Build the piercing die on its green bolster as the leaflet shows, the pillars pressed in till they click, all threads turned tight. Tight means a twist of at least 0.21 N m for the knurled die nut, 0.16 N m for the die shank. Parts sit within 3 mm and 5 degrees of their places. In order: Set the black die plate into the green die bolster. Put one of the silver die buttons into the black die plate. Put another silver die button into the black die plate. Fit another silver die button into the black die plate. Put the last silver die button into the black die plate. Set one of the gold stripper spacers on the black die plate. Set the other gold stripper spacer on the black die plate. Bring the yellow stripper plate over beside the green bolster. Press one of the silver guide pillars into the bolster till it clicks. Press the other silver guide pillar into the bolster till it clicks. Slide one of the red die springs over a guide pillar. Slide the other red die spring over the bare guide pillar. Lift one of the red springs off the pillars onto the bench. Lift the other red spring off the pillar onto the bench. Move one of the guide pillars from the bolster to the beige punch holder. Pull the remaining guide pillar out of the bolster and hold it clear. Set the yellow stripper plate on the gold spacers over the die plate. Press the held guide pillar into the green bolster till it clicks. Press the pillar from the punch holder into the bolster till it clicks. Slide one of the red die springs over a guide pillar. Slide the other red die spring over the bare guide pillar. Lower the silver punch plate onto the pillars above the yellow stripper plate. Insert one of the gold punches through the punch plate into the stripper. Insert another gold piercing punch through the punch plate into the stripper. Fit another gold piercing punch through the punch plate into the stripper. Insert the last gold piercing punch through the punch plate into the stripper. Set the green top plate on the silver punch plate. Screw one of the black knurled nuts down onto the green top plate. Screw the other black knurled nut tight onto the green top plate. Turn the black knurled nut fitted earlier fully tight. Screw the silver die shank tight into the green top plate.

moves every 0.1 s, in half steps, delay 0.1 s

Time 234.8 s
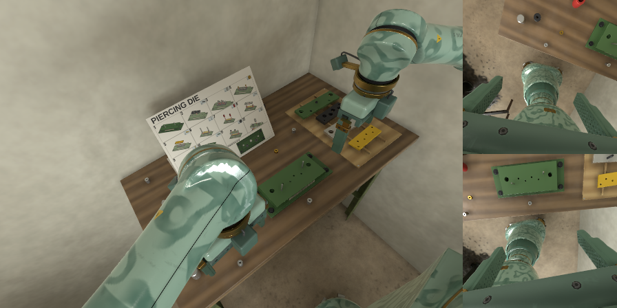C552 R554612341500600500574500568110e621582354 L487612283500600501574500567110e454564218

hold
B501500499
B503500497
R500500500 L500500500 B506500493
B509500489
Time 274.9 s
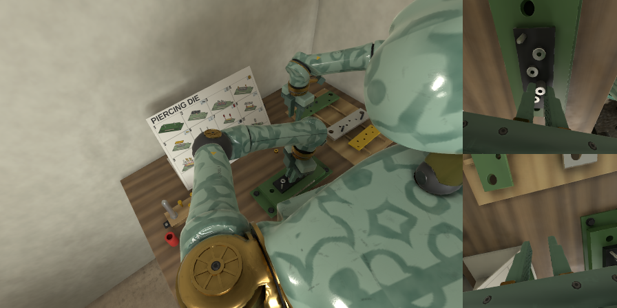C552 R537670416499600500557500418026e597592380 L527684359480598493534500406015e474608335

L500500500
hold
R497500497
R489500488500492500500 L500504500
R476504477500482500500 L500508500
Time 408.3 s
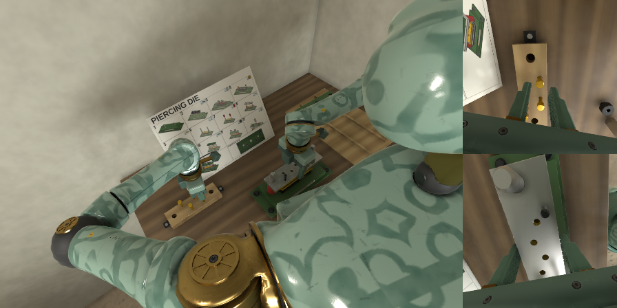C552 R529676362500600500557500418058e597602378 L451678346500600500534501406027e415607285

hold
R500500498500500500510 L492488502500492500500
L483476504500484500500
L465480510502476500500
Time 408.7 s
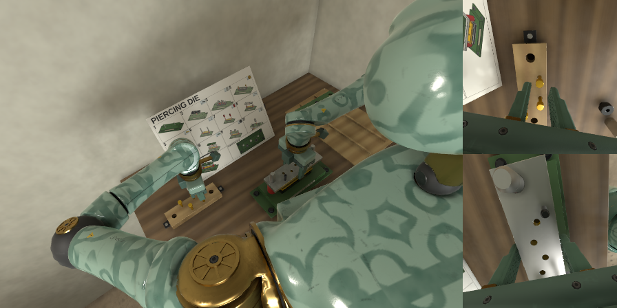C552 R529676362500600500557501418066e597602378 L451677346500600500536501407027e415606285

R502496500 L454494515500470500500
R502474501 L462512513500474500500
R504448509 L479520507500480500500
R506432534 L492516502
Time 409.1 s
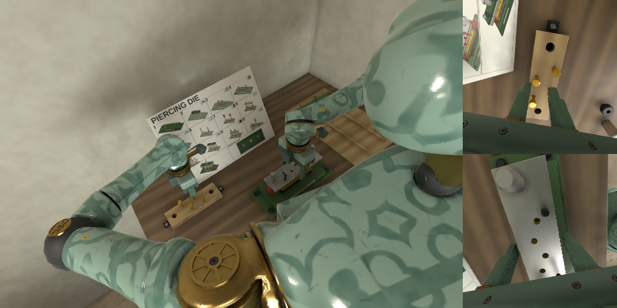C552 R529676362500600500557500418068e597601379 L443675349500600501551501414027e414605284

R510428557
R513442579
R514460593
R514478601
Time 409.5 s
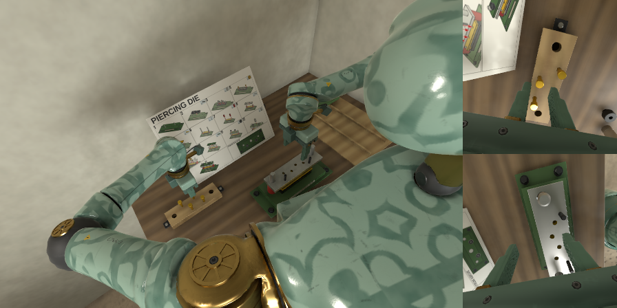C552 R531662371500600500557500418068e602591380 L442678349500600501557500418027e414606284

R515490603
R515502603
R514512601
R514528600
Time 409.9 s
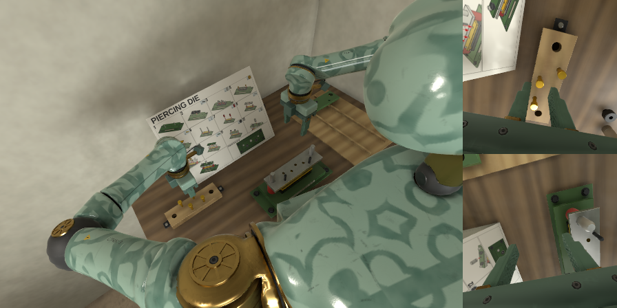C552 R534658395500600500557500418068e603588380 L442678349500600501557501418027e414606284

R514540591
R511546563
R507546535
R501530514
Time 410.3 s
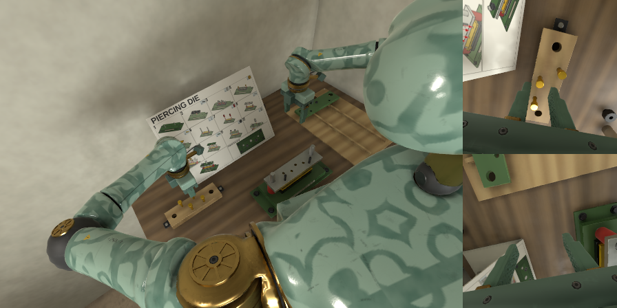C552 R537665414500600499557500418068e598592380 L442678350500600501557501418027e414606284

R501512504
hold
hold
L501516498
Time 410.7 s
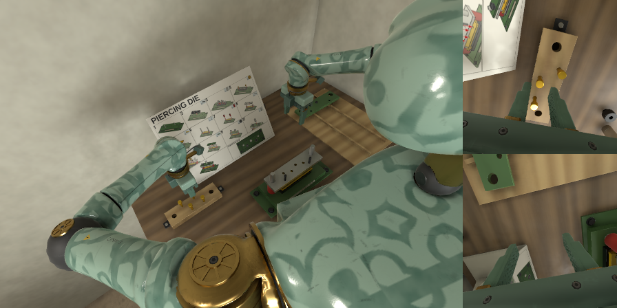C552 R537669416500600500557500418068e597595380 L442678349500600501557501418027e414606284

L501532498
L501534498
L500524500
L502514500
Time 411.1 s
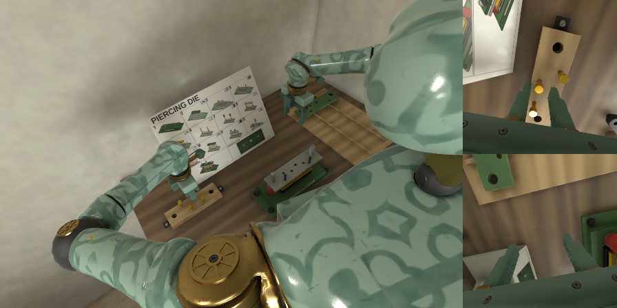C552 R537669416500600500557500418068e597595380 L442683349500600500557501418027e415608285

L500504498502498500472
L500498498
L500496500500500500500
hold
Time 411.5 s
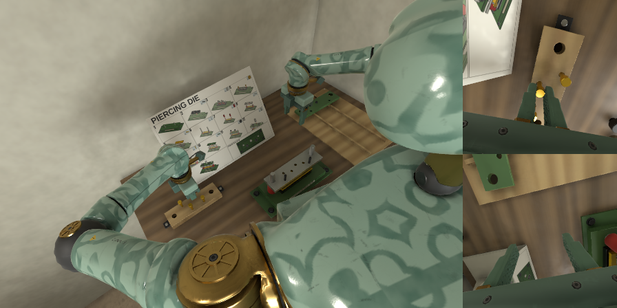C552 R537669416500600500557500418068e597595380 L442685349500600501557501418012e415609284

L502494500
L502476500
L502450500
L515424501
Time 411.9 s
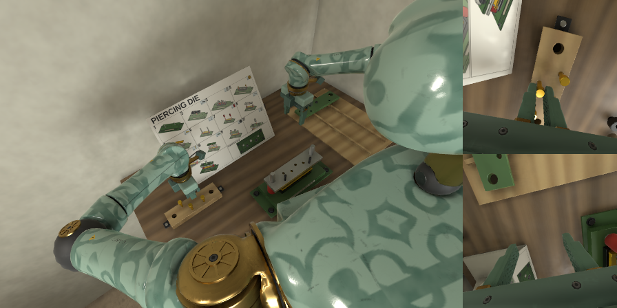C552 R537669416500600500557500418068e597595380 L442683349500600501557501418012e415608284

L530408505
L556412509
L579430514
L597448518
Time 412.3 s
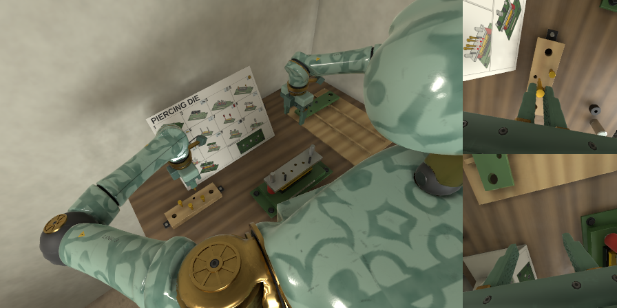C552 R537669416500600500557500418068e597595380 L448666350500600501557501418012e414601287

L603462518
L607472517
L608480519
L610488521
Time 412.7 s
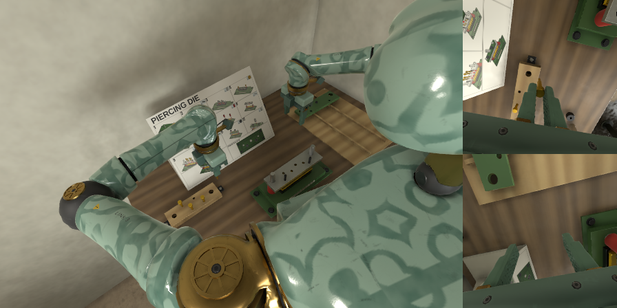C552 R537669416500600500557500418068e597595380 L470657354500600501557501418012e420598301

L610492521
L609496519
L609500519
L609502519
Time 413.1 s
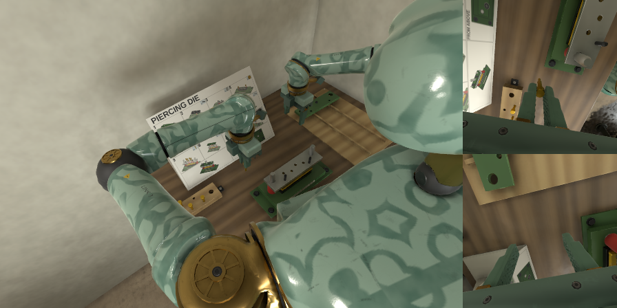C552 R537669416500600500557500418068e597595380 L493655358500600500557500418012e433596318

L609504519
L609508519
L606510520
L588510516e577516529
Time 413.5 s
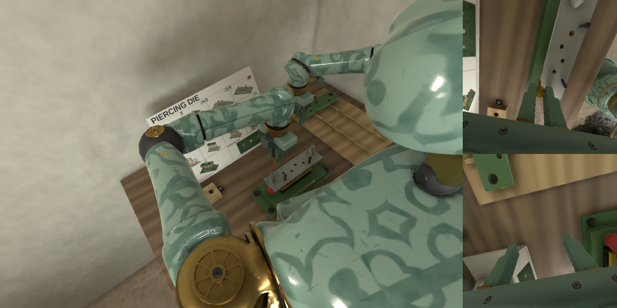C552 R537669416500600500557500418068e597595380 L517656362500600500557500418012e452596331

L564508511
L534504506
hold
hold
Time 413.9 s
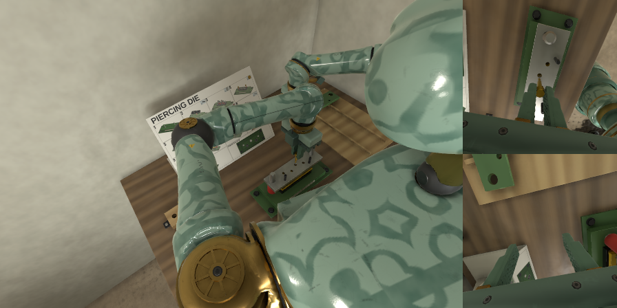C552 R537669416500600500557500418068e597595380 L532658365500600500557500418012e465598336

hold
hold
hold
L500510500497500497500
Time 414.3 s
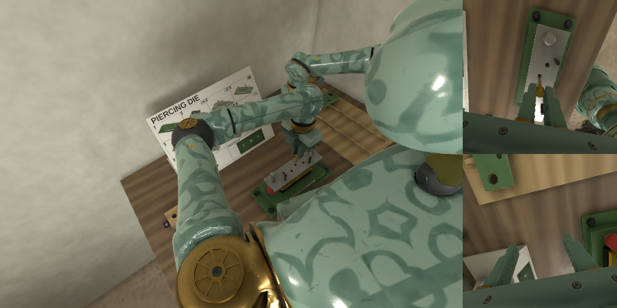C552 R537669416500600500557500418068e597595380 L531658365500600501557500418012e465598336

L500522500495500495500
L500520500
L500512500
L501510498
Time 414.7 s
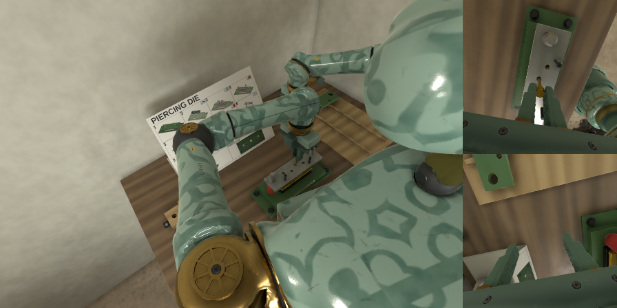C552 R537669416500600500557500418068e597595380 L531662365502600498557497418012e465601335

L500510498
L500506500
L500502500
hold
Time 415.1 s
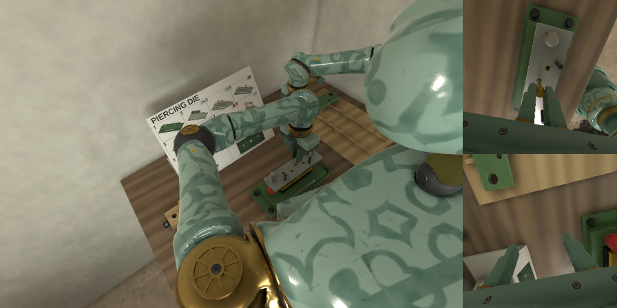C552 R537669416500600500557500418068e597595380 L531664365502600498557497418012e465603335

hold
L500528498
L500554498
L500544498
L501518498
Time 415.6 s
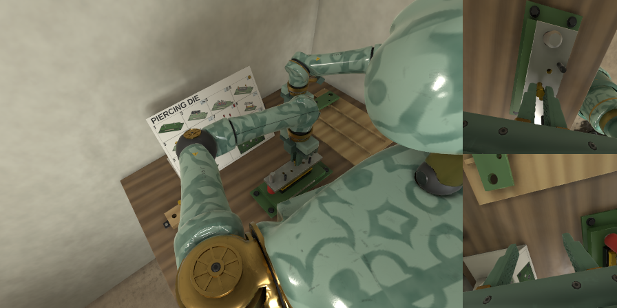C552 R537669416500600500557500418068e597595380 L531670365502600498557497418012e466607334

L501504498
L501500498500500500512
hold
L500498500
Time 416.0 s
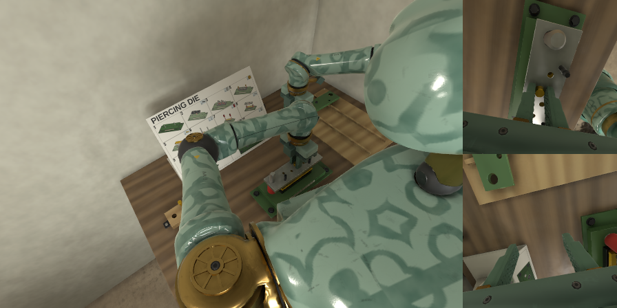C552 R537669416500600500557500418068e597595380 L531672365502600498557497418024e466608333

hold
L498494500
L495472497500502500500
L486450495500504500500
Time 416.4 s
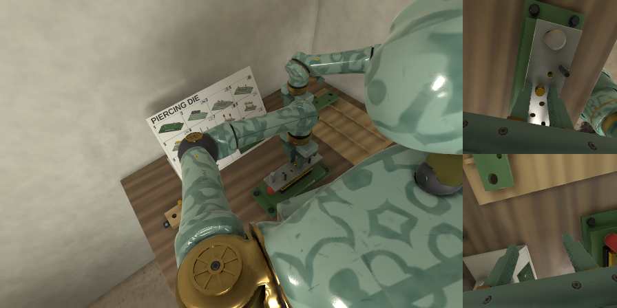C552 R537669416500600500557500418068e597595380 L531671365502600498557497418024e466608333

L462438489502506500500
L435440479500506500500
L413458472500508500500
L402480470500508500500e414494457
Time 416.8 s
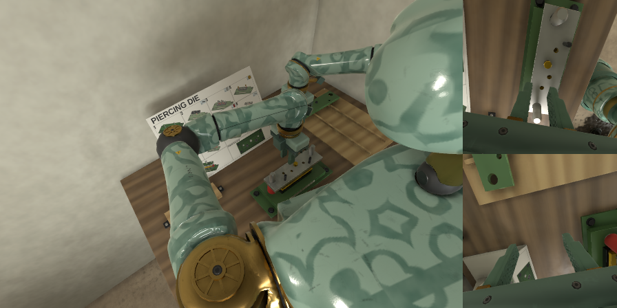C552 R537669416500600500557500418068e597595380 L521659362502600499553498415024e457600332

L398496469500508502500
L395508468499508502504
L398516469499508502500
L398522469500508502500
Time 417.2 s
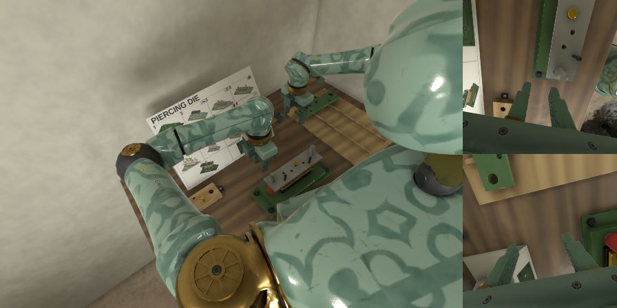C552 R537669416500600500557500418068e597595380 L500658356502600500548499412028e438599322

L398526469500508502500
L400526469500508502500
L402530468498506500500
L404532470498506500500
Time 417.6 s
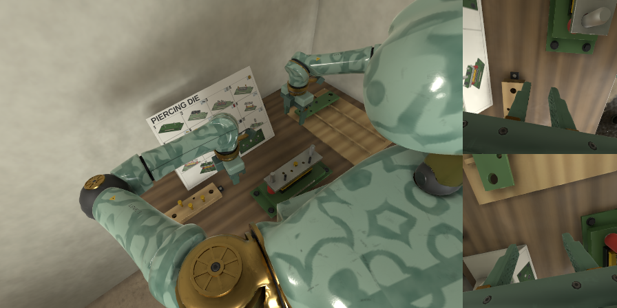C552 R537669416500600500557500418068e597595380 L478664350501600500543500410028e424602305

L403534472500508502500
L402536470502508501500
L406536469500508502500
L409536471500508502500
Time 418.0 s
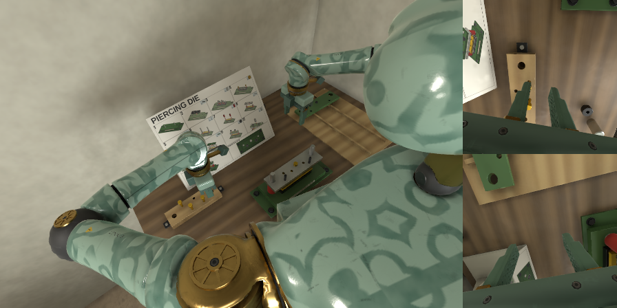C552 R537669416500600500557500418068e597595380 L457672344501600500538500407028e415604288

L423532478500506502500
L444524483500504502500
L471512491
hold
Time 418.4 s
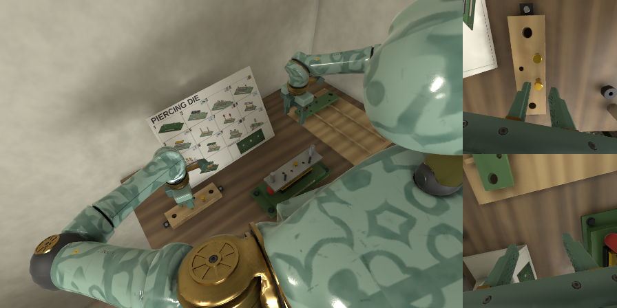C552 R537669416500600500557500418068e597595380 L442678339500600500534500406028e412604277

L500500500
hold
L500502500
L500514498
L500530498
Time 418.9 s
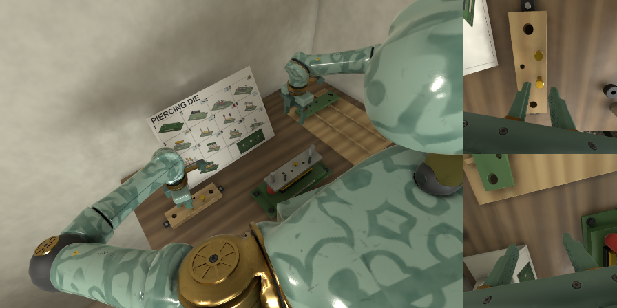C552 R537669416500600500557500418068e597595380 L441678339500600500534501406028e412604276

L502532500
L502526500502500500500
L500514498
L500504498500500500472
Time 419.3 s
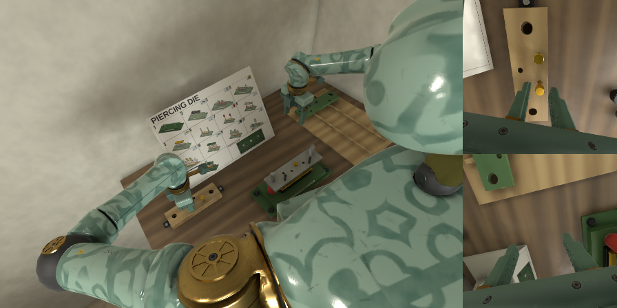C552 R537669416500600500557500418068e597595380 L441685339500600501534501406028e413607276

L500498500
hold
L500496500
L500494500
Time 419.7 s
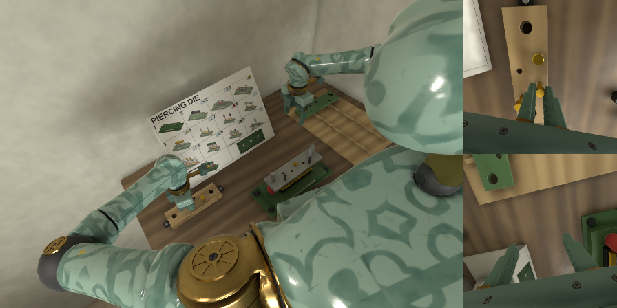C552 R537669416500600500557500418068e597595380 L441685339500600501534501406012e413607277

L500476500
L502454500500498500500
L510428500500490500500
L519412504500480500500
